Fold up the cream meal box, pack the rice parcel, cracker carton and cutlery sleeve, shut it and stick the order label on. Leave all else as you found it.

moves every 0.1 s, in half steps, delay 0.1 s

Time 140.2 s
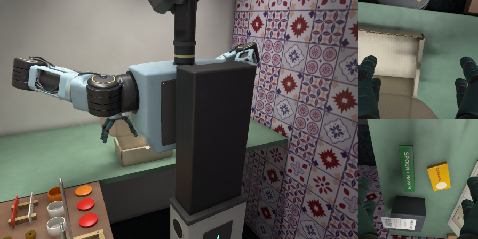C522 R522619541522597509457502590112t519426627i519574626m481574626r481426626e582538538 L443618498500600500413500451112t519566631i519434632m481434631r481567631e393542445

R508494512
hold
hold
hold
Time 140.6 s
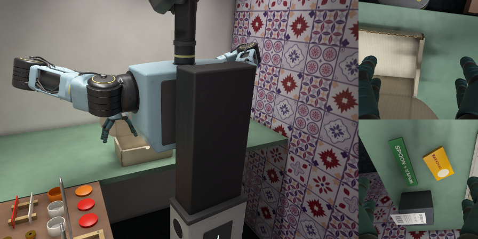C522 R524618544525597508470500595112t519426627i519574626m481574626r481426626e582538538 L443618498500600500413500451112t519566631i519434632m481434631r481567631e393542445

hold
B499497502
B497488510
B493476520
B490464529
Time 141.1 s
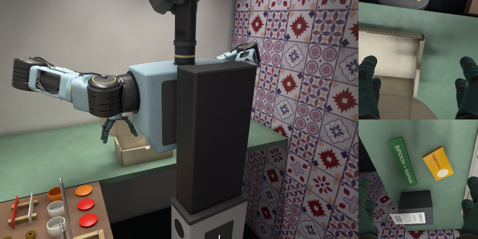C522 R524617545525596509467500594112t519426627i519574626m481574626r481426626e584538541 L445618497501600500414501448112t519566631i519434632m481434631r481567631e397542442

B487454537
B486446543
B485442546
B485441547
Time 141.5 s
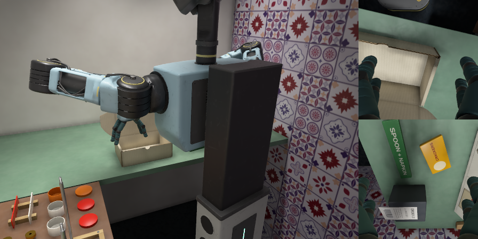C522 R534617552523597512455500589112t519426627i519574626m481574626r481426626e592538555 L461618495500600500421500438112t519566631i519434632m481434631r481567631e419542434

B486443546
B487448542
B488456536
B490466528
